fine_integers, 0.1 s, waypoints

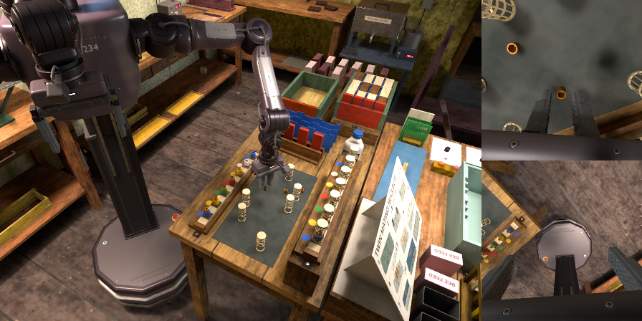R 443 -12 495, 0 0 -100, 0 -100 0, 110. L 329 478 35, 0 0 -100, 10 -100 0, 24. Base. Camera 986 46 864, -66 33 -68, 43 90 2
44298,-1189,49485,31399,2,-30,11000,32944,47808,3521,31341,1556,-14,2352,0,0,0

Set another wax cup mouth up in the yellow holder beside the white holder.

44336,-1163,49465,31404,2,-20,11000,32961,47824,2862,31373,1702,63,2352,15,-11,-9
